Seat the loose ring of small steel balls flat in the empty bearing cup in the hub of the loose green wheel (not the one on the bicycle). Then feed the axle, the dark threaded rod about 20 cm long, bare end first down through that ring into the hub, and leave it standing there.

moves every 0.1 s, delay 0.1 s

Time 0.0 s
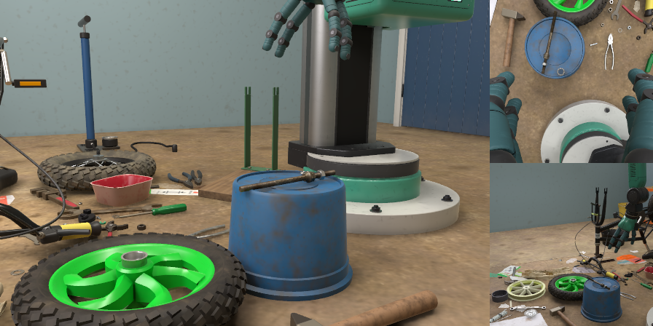C510 R527485459475595482429495570126t518426647i518574647m482574647r482426647e544350472

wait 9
Rt500501500i500499500m500499500r500501500
R498501497t500512500i500488500m500488500r500512500
R496502494499499501500
R495505490498496503500t500510499i500489499m500489499r500510499
R495509488498492504500t500507499i500490499m500490499r500510499
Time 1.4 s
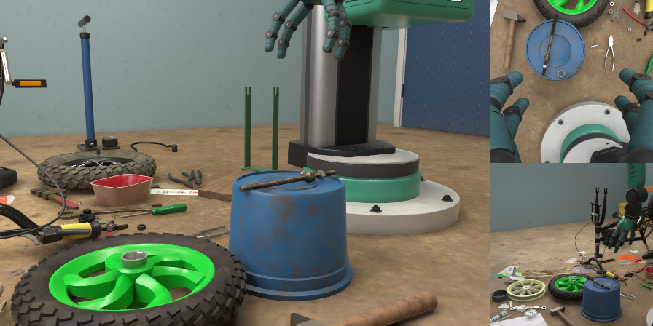C510 R525486456474595480428495569107t518438647i518561647m482561647r482439647e543351471

R496512488498489505500t500506500i500489500m500489500r500511500
R497513489497488505500t500505500i500488500m500488500r500512500
R498515491496487505500t500506500i500488498m500488498r500512498
R498516492496487504500t500507500i500488494m500488494r500512494
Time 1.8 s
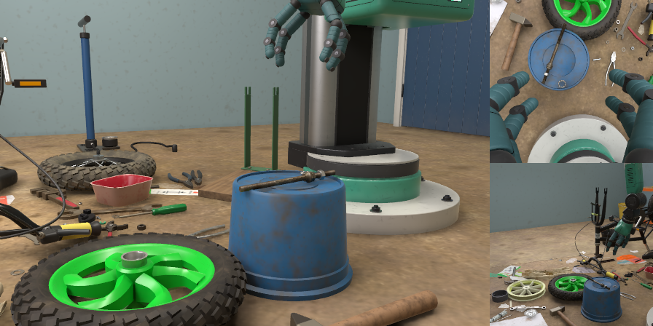C510 R524491452472592473418492557086t518446646i518547646m482547646r482452646e540358466

R499517492496487504500t500508500i500487488m500487488r500513488
R499517493495488504500t500509499i500487486m500487486r500513486
R500518494495488503500t500509495i500489490m500489490r500511490
R501519496494488503500t500509491i500490495m500490495r500510495
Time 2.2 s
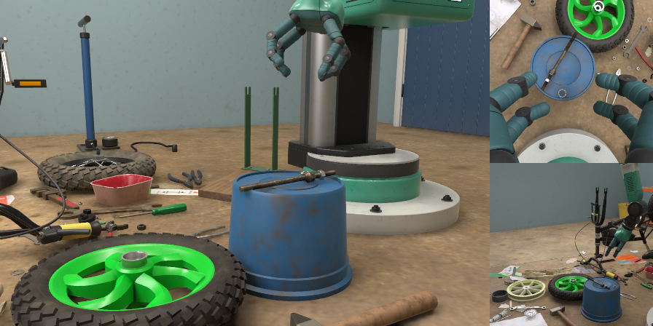C510 R524498449473589463410490543057t518457645i518530632m482530632r482469632e534367462

R503520497493489502500t500510488i500492499m500492499r500509499
R504520500493490501500t500512489r500505500
R505520502492492500500t500510493r500503500
R507520504492493500500t500508497
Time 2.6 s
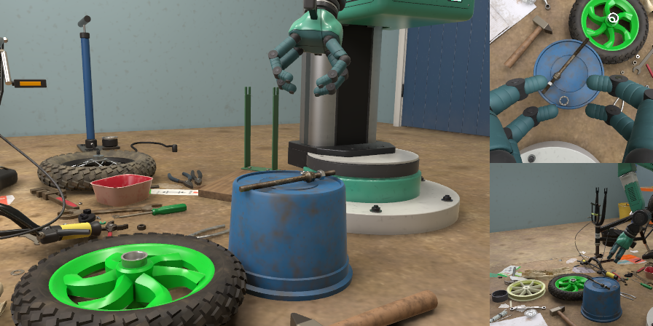C510 R525505448477584451405492531036t518471632i518523631m482523631r482477631e525380460

R508521507492494499500t500507499r500501500
R508520508492495498500t500502498i500493497m500493497r500507497
R505521505491496498500t500503500i500499500m500499500r500501500
R502521500491497499500t500503499i500494498m500494498r500506498
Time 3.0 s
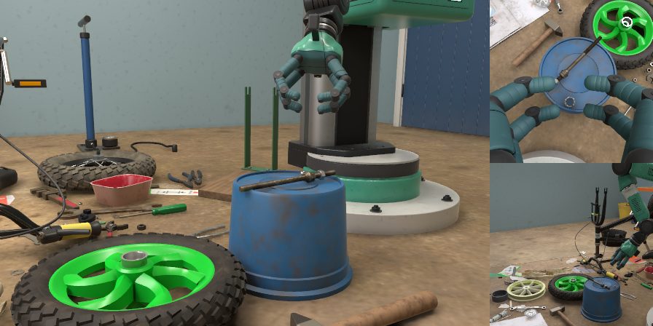C510 R528513450482579441403497525027t518476630i518519629m482519629r482481629e515397462

R500522498491498500500t500502501i500503501m500503501r500497501
R500523498491499501500
R500524498492499501500
R500523497494499501500
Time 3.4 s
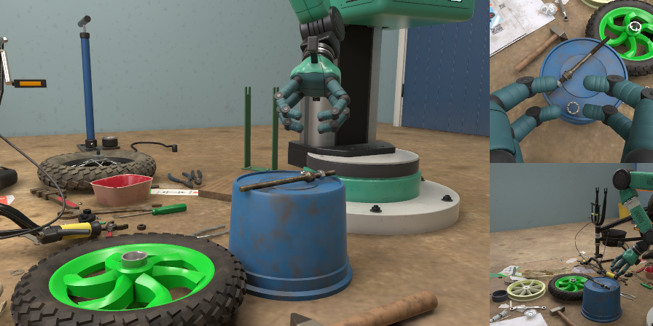C510 R528522449483571432403499523027t518478631i518521630m482521630r482479630e509413465

R500522497496499500500
R500520498497499500500
R500516499
R500510500
